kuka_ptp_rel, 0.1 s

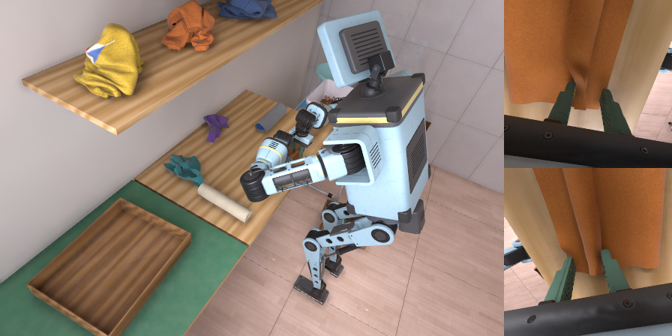R joints 72 24 -71 117 -129 105 173, 364 -65 20, 0 0 -100, 100 -3 0, 37. L joints 85 39 -85 124 60 -91 -9, 361 139 20, 0 1 -100, -100 4 0, 35. Torso joints 398. Base. Camera -97 1198 1149, 35 -63 -69, -82 -57 10

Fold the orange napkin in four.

R: PTP_REL {A1 -1.41, A2 -0.31, A3 0.84, A4 0.95, A5 -1.03, A6 1.18, A7 0.00}
L: PTP_REL {A1 -0.25, A2 0.19, A3 -0.16, A4 0.93, A5 -0.32, A6 -0.22, A7 0.71}
